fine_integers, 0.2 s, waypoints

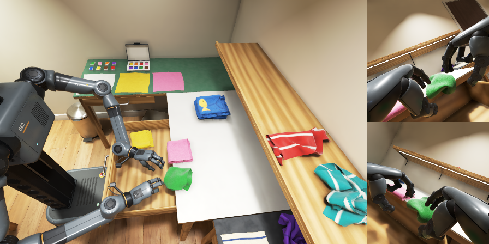R 608 -249 842, 52 36 -78, 80 12 59, 51, tips 17 13 124, 27 80 124, 6 81 125, -13 40 66. L 626 -153 832, 60 -40 -69, -71 14 -69, 50, tips 17 -13 123, 27 -80 124, 6 -80 125, -13 -40 66. Base. Camera 656 -577 1721, 14 62 -77, 99 -15 5
60790,-24907,84170,17177,21930,9470,5052,1681,1329,12351,2658,8004,12444,560,8058,12467,-1313,4047,6634,62590,-15261,83197,-15791,21557,-10673,5017,1692,-1333,12306,2658,-8002,12427,560,-7999,12459,-1309,-4004,6640,0,0,0

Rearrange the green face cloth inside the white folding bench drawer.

60785,-24910,84180,17178,21927,9467,5027,1672,1341,12352,2684,8067,12465,560,8048,12483,-1346,4053,6601,62747,-15307,83191,-15749,21530,-10692,5204,1696,-1072,12306,2645,-8263,12428,560,-8246,12459,-1311,-4004,6650,-3,-3,-4
